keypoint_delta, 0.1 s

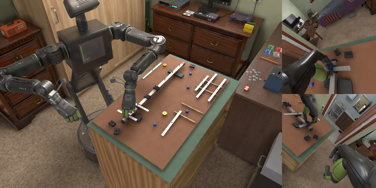R -383 915 757, 0 100 1, 89 0 -46, 15, tips 18 26 107, 17 68 107, 6 43 74, -10 40 66, -21 39 60. L -107 984 851, 0 100 0, 15 0 99, 9, tips 15 -36 124, 24 -60 126, 6 -61 124, -10 -41 57, -21 -40 52. Base. Camera 1926, -2 70 72, 100 3 0

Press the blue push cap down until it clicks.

R500500500496500502504500498t500500501i500500500m500500500r500500499l501500500 L500494500499500491502500510t501489497i498509497m500504498r500500500l500499499 B500500500
